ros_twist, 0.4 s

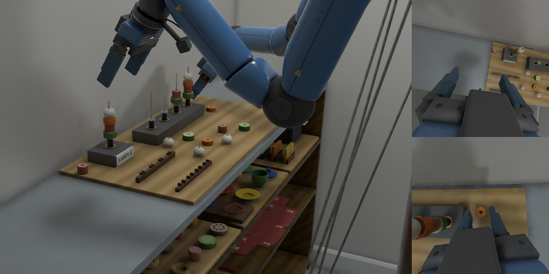R 556 -567 65, 57 -2 -82, -3 -100 0, 41. L 550 118 307, 49 -10 -87, -21 -98 0, 94. Base. Camera 108 1289 651, 20 -91 -36, -97 -22 2

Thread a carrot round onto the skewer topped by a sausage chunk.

right_twist: {linear: {x: 0.017, y: 0.000, z: -0.005}, angular: {x: 0.00, y: 0.00, z: 0.00}}
right_gripper: {position: 0.041}
left_twist: {linear: {x: 0.000, y: 0.000, z: 0.000}, angular: {x: 0.00, y: 0.00, z: 0.00}}
left_gripper: {position: 0.094}
cmd_vel: {linear: {x: 0.000, y: 0.000}, angular: {z: 0.000}}
